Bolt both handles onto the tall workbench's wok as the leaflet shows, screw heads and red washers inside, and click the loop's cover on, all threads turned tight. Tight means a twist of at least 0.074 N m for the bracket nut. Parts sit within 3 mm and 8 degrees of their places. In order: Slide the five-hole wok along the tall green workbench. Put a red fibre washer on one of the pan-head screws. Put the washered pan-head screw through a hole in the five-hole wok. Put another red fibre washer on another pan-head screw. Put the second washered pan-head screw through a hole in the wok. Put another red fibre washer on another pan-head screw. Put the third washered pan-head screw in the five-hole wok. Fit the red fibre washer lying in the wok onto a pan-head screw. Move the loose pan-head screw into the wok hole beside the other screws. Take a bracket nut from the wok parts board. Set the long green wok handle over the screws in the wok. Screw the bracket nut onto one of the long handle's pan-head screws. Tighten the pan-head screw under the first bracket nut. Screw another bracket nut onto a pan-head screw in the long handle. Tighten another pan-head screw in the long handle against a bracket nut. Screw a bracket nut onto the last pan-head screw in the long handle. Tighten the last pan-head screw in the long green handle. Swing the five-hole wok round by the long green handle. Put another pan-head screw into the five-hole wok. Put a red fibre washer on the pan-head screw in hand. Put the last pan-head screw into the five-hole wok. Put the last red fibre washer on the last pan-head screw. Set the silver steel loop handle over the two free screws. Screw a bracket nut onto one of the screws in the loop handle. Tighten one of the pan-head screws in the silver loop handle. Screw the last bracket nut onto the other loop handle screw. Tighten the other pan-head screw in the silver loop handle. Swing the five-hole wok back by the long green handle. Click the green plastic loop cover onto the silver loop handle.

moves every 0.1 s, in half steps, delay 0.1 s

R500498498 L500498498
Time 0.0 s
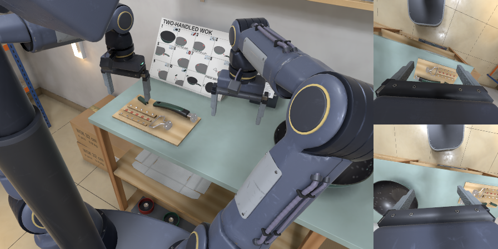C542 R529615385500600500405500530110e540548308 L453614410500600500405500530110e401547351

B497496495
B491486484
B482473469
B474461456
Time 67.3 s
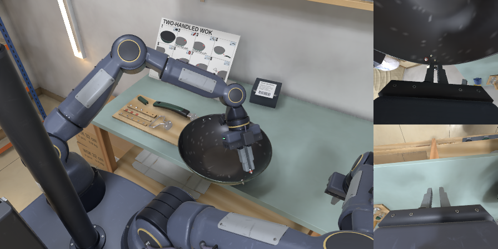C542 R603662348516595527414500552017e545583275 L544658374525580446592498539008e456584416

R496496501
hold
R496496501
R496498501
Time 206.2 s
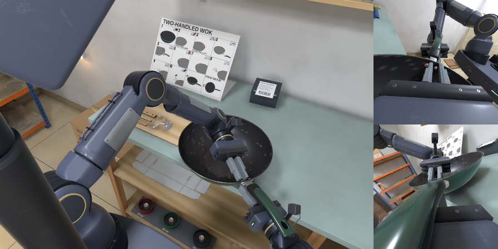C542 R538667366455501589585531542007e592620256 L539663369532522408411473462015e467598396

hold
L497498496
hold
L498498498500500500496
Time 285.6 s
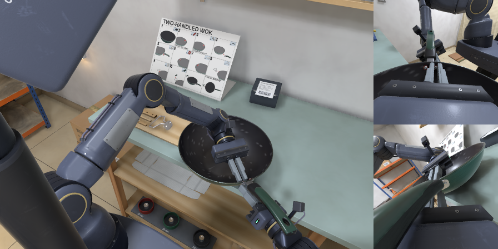C542 R538667366449499586575548545007e592616261 L539663368528522407404505472008e466601397

R493494507499498506500 L500500488499502496500
R493494507504504489500 L498500488505508481500
R495496507510510476500 L498500488510514466500
R495496507512512467500 L498500488513518457500
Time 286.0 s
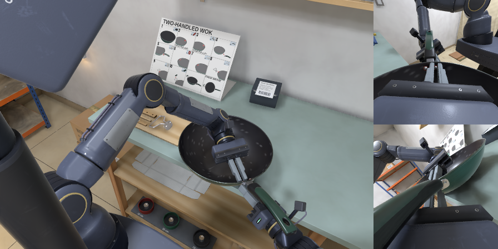C542 R538667366448499586574549546007e592615263 L539663368527522406404513475008e466602398

R495496507510512468500 L498500486511518457500
R495494507508508478500 L498500488507512470500
R493494507503502493500
R493494507498496511500 L500498488499502496500
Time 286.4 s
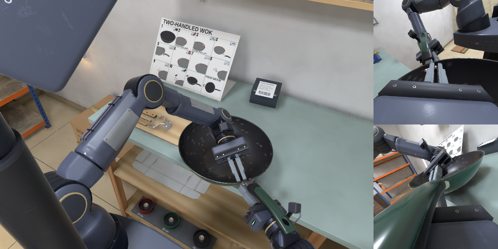C542 R538667366455502589585532543007e592618258 L538664368524523406408537486008e466603398

R493494505492490526500
R493494505490488532500
R491494506490488532500
R493494507494492521500
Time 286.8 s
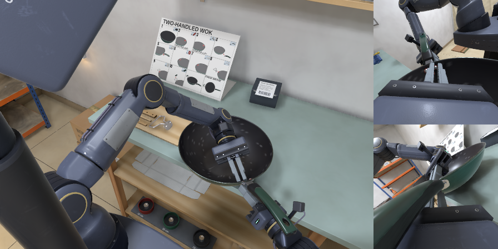C542 R538667366449499586575548545007e592615262 L539664368524523406408537486008e466603398

R493494507 L498500488499502496500
R495494507504504489500 L498500488503508481500e509506496
R496496509510510474500 L496500489508516466500
R496496509512512467500e499528470 L496500489513518457500
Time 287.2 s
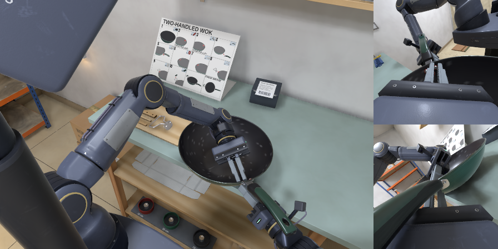C542 R538667366448499586575549546007e592614263 L538664368523523405411545489008e466603398

R495496507513512469500e499530470 L496500487513518457500
R495494507509508480500 L498500486507512472500
R495494507503502493500
R495494507496496511500
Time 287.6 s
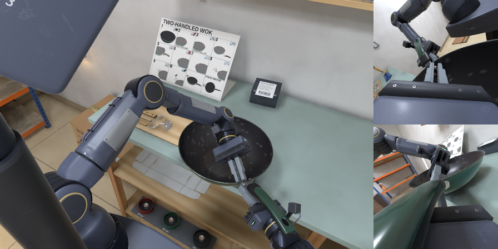C542 R538667366454502589584532543007e592619258 L538664368520526405423564502008e466604399

R493494505492490524500
R493494505492488532500 L498500488
R493494505492488532500
R493494507494492521500
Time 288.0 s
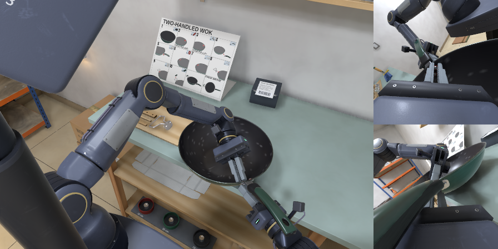C542 R538667366448499586575548546007e592615262 L538664368520526405424565501008e466604399

hold
hold
hold
R495494507504506487500 L498502488503508483500
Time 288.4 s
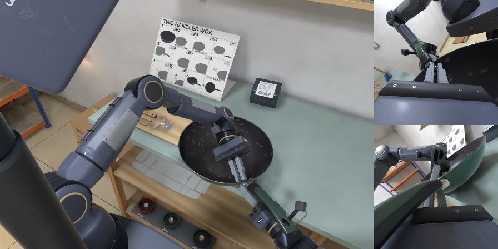C542 R538667366447497584570554546007e592615264 L538664368520526405424565501008e466604399

R496496509510510474500 L496502489508516466500
R496496509512512465500 L496502489512520455500
R497496507512512467500 L496502489513518457500
R497496507508508478500 L498502486507512472500
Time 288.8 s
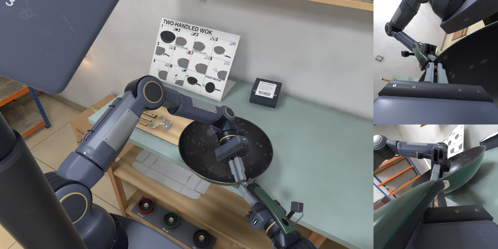C542 R538667366452501588582538544007e592616260 L538664368517528406441580513008e466605399

R495494507503502493500
R495494505496496511500
R493494505492490526500
R493494505492488532500
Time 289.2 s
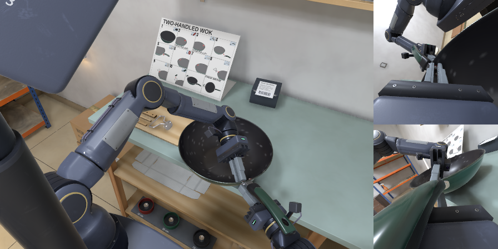C542 R538667366453502588582537544007e592617259 L538664368517529406448584516008e466605399

R493494505492488532500
R493494507494492521500
R495494507497498507500 L496502489501504496500
R495494507504504489500 L496502489505510481500
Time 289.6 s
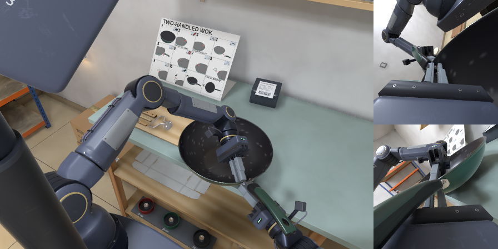C542 R538667366447497585571553546007e592615264 L538664368517529406448584516008e466605399

R497496509510510474500e498520480 L496502489510514466500
R497496509512512467500 L496504489513518457500
R497496507510512468500 L496504489513518457500
R497494507508508478500 L496504489507514472500
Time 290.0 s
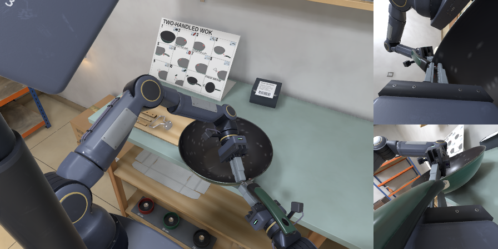C542 R538667366452501588581538544007e592617260 L538664368516532407471592527009e465605400

R495494507503502493500
R495494507498496511500
R493494505492490526500
R493494505490488532500
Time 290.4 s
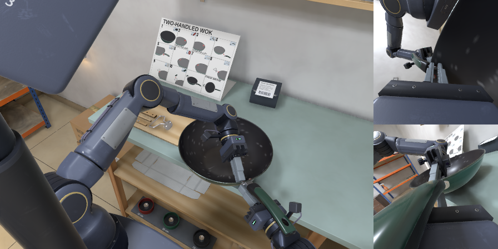C542 R538667366452501588582537544007e592618258 L537664368515533407479593530009e464606400

R493494505490488532500
R495494507494492521500
R495494507499498506500 L498502488501504496500
R495494507504504489500 L496504489505508483500
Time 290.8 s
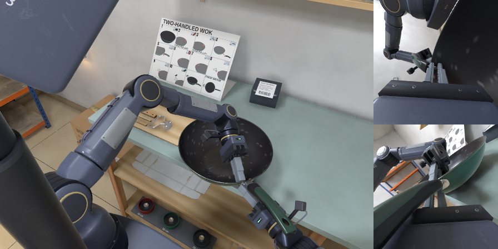C542 R538667366446497584571554546007e592615264 L538664368515533407479593530009e464605400

R497496507510510474500 L496504489508514468500
R497496507512512467500 L496506489511518459500
R497496507512512467500 L496506489513518461500
R495494507508508478500 L498506488510512474500
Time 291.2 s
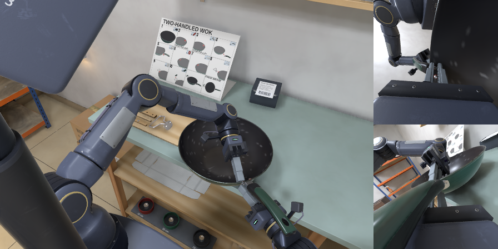C542 R538667366452501588581538544007e592616260 L537665368515536408503593537009e463606401

R495494507503502493500
R495494507498496513500 L498504488500504498500
R493494505492490526500
R493494505490488532500
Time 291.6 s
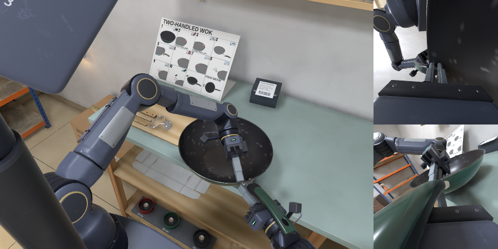C542 R538667366453501588582537544007e592618259 L537665368515537408512591539008e463605401

R493494505490488532500
R493494507494492521500
R495494507
hold
